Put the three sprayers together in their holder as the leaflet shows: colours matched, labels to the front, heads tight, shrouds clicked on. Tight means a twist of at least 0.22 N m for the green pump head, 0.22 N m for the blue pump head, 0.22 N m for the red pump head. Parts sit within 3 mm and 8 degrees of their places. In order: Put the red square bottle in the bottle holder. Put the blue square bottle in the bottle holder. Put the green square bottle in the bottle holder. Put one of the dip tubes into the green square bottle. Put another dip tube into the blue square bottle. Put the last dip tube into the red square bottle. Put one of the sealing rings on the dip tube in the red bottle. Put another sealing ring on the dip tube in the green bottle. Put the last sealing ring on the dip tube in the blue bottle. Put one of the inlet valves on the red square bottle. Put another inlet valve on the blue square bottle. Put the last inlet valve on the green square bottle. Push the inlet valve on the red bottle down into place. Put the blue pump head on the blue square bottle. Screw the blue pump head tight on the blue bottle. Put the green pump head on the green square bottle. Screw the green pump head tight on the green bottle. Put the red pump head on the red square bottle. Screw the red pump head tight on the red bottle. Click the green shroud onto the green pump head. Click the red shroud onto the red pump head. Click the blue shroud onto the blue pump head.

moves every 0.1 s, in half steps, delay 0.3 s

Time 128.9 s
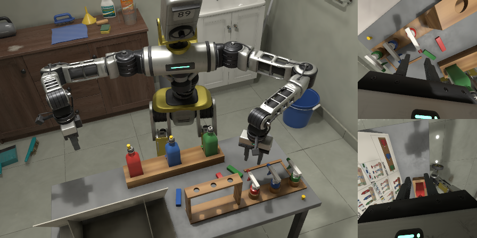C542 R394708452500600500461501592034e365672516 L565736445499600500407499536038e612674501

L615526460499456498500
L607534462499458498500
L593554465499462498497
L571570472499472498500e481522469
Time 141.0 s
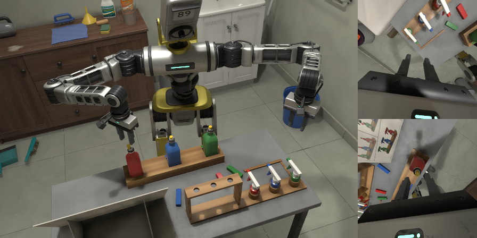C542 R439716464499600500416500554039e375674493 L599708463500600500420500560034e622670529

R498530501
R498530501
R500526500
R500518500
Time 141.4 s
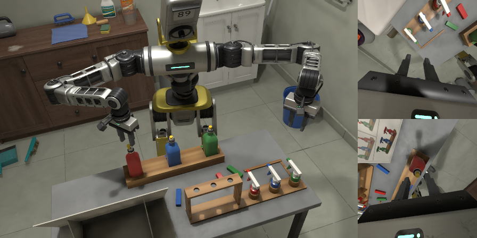C542 R439721464499600500416500554039e374676494 L599708463500600500420500560034e622670529

R500510500
hold
hold
R500500500500500500471
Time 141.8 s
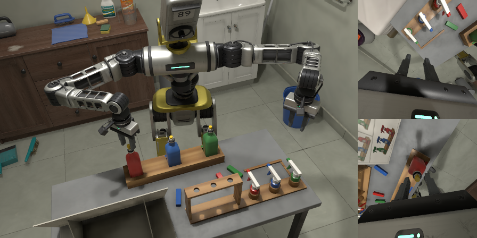C542 R439725464499600500416500554039e374677494 L599708463500600500420500560034e622670529

hold
hold
hold
hold
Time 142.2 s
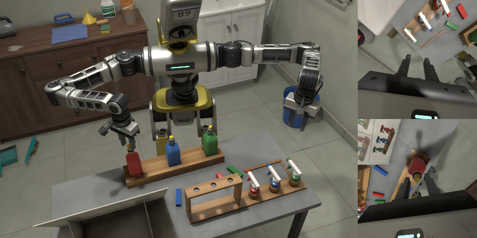C542 R439725464499600500416500554013e374677494 L599708463500600500420500560034e622670529

R500498500500500500497
R500498500500500500497
R500500500500500500497
R500500500500500500497
R500500500500500500497
R500500500500500500497
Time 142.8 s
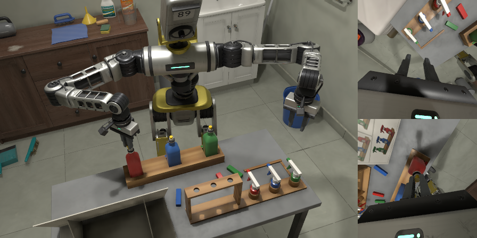C542 R439724464499600500416500554013e374677494 L599708463500600500420500560034e622670529

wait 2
R500494496
R499488494
R499488494
R497494495
hold
R499500498
hold
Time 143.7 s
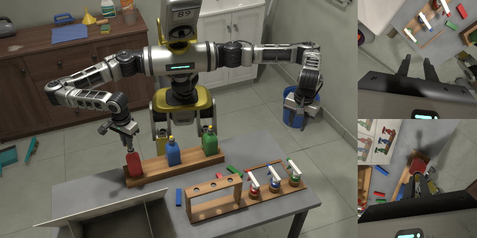C542 R439723463499600500416500554013e374677494 L599708463500600500420500560034e622670529

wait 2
R503502501
R505504504
R505506509
R506506511
R507506508
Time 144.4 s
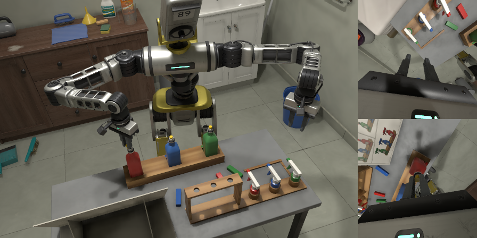C542 R439723462499600500416500554013e375677494 L599708463500600500420500560034e622670529

R505508504
R502510504
R501512502
R500512500
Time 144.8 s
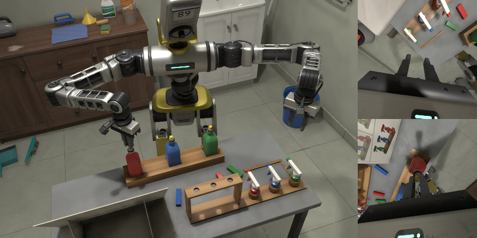C542 R440724464499600500416500554013e375677493 L599708463500600500420500560034e622670529

R500510500
R500510500
R500512500
R500510500
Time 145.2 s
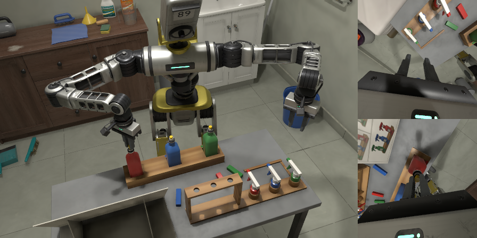C542 R440726464499600500416500554013e375678494 L599708463500600500420500560034e622670529

R500500500
hold
hold
hold
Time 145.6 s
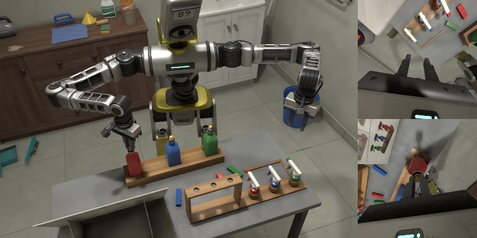C542 R440728464499600500416500554013e375679494 L599708463500600500420500560034e622670529

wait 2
R500500500500500500521 L496508484
L491520464
L484534438
L479544416
L476552402
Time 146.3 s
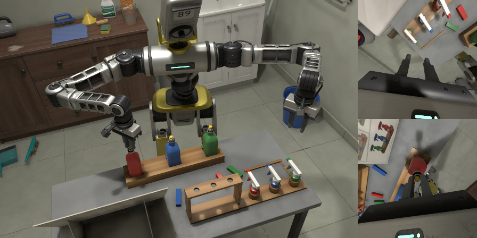C542 R440728464499600500416500554034e375679494 L598710459500600500420500560034e621670526

R499498498 L474556395
R500484500 L474558395
R497466499 L475554397e448510410
R481450494501508497500 L479548411
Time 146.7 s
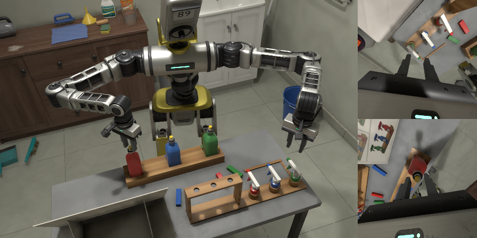C542 R440728464499600500416500554034e375679494 L593720439500600501420499560034e615672507

R457444487502518499500 L483536427
R428454480500532500500 L488526449
R404468475500542500500 L492516468
R393476472500546500500 L497506486
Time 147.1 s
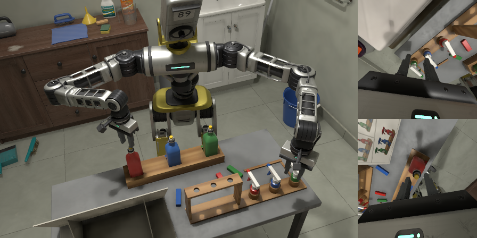C542 R436718463500600500420500559034e373675497 L588730421500600501420499560034e604675491

R392476470500546500500 L500500496
R399478471500544500500
R409480475500540500500
R425484480498534501500 L500500500
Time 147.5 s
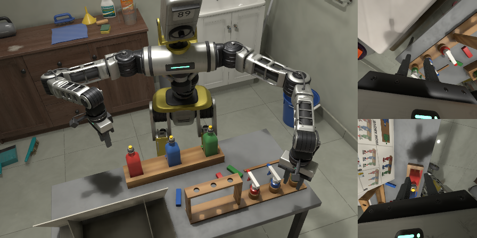C542 R411711457501600500446500584034e367673509 L587732416500600500420500560034e601676487

R441486484499526503500
R460492490501518502500
R476494493500510500500
R488498495
